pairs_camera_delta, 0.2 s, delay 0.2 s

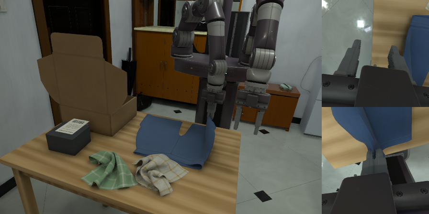R 230 37 997, -4 91 41, -88 -22 41, 4. L 282 70 715, -14 97 21, -88 -22 42, 52. Base. Camera 510, 4 -91 -41

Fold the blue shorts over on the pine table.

R: position x=-19 y=-17 z=-1 rotation rx=+0.3 ry=-0.1 rz=+0.3 grip=-4 | L: position x=-52 y=+31 z=+17 rotation rx=+1.6 ry=+0.5 rz=-0.5 | base forward=+0 left=+0 turn_left=+0.0
